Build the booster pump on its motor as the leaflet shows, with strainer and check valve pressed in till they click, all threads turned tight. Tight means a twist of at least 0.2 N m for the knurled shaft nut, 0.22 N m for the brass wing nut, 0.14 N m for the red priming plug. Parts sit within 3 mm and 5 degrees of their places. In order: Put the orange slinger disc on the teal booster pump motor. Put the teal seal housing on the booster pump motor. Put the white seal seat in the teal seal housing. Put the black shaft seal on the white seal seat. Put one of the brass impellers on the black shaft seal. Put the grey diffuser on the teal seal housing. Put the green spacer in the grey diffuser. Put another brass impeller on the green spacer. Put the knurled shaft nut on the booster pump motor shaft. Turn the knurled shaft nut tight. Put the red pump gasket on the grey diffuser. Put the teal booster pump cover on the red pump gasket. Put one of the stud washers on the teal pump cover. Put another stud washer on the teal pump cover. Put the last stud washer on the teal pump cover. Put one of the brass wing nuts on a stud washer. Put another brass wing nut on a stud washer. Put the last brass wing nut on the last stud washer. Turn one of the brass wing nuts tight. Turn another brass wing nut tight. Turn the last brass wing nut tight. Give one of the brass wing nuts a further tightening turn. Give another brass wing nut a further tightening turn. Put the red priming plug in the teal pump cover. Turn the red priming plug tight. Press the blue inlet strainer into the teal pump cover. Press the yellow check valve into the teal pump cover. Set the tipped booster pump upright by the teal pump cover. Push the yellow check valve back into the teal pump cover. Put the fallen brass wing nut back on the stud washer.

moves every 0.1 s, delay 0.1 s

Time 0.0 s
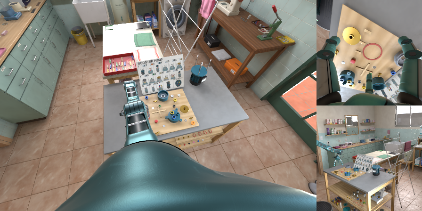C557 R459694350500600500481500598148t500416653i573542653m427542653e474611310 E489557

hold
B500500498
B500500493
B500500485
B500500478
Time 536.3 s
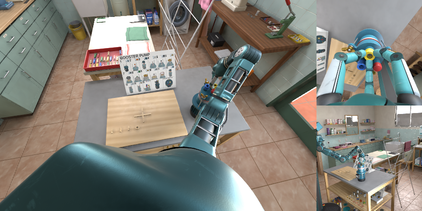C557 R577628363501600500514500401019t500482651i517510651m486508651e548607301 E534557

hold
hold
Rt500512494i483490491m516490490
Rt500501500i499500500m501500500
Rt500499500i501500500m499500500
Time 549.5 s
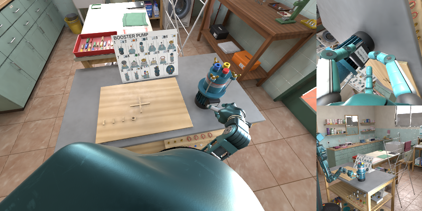C557 R575640329493573568418534454049t500454653i505503651m460523652e523645253 E534557

R500520500e501521500
R500521500e501521500
R500520500e501521500
R500516500e503520502
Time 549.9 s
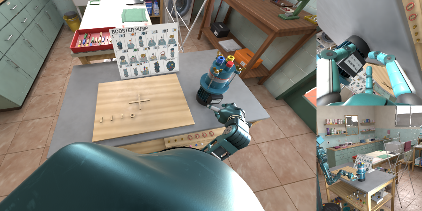C557 R575640329493573568418534454049t500454653i505503651m460523652e523645253 E534557

R500511500e504516502
R500506500e502508501
hold
hold
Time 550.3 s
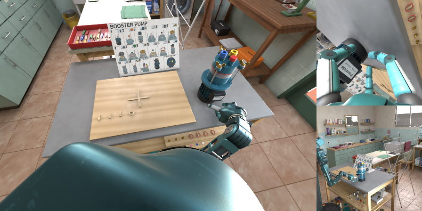C557 R575638329493573568418534454049t500454653i505503651m460523652e524646253 E534557

hold
R499507509500499500500
R498513519
R497513524
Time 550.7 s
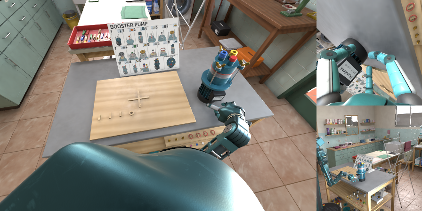C557 R575640331492573568418534454049t500454653i505503651m460523652e524646254 E534557

R497509523
R498505518
R499501513
R499500510
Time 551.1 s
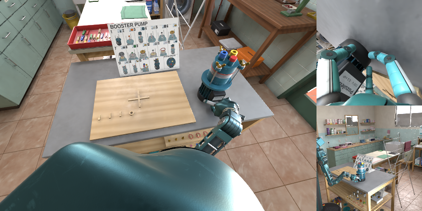C557 R574643339492573568418534454049t500454653i505503651m460523652e524645256 E534557

R499499509
R500499512t500500499
R499498514m499501502
R499498514m498501503
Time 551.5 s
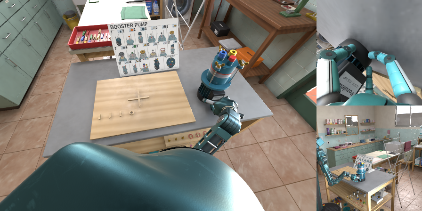C557 R573644342491574567419534453049t500454652i505503651m460523651e524645259 E534557

R499498514m500500503
hold
R498498514501501499500t500500501
hold
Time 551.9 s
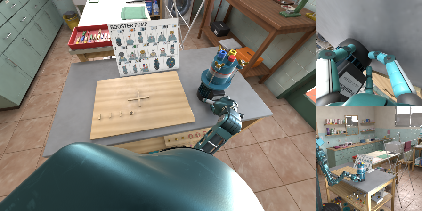C557 R573644342490574567419533452049t500454652i505503651m460523652e524645260 E534557

hold
R498498515
R498497515
hold
R499497514
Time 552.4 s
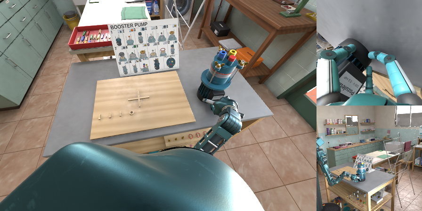C557 R573643342491574567419533452049t500454653i505503651m460523653e524645260 E534557

hold
hold
R498497513
R498497515
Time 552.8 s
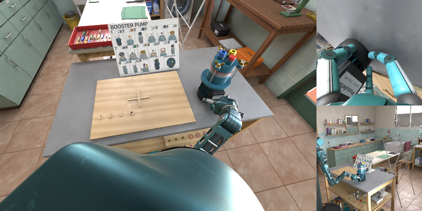C557 R573643342491574567419533452049t500454653i505503651m460523653e525645260 E534557

R498497517
R498497519
R497497521
R497498523
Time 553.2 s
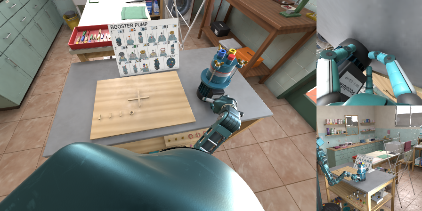C557 R573643344491574566419533452050t500454652i505503651m459524653e525644261 E534557

R497498526
R497498529502500500500t500499500
R496498532
R500503501499500500500t500498500
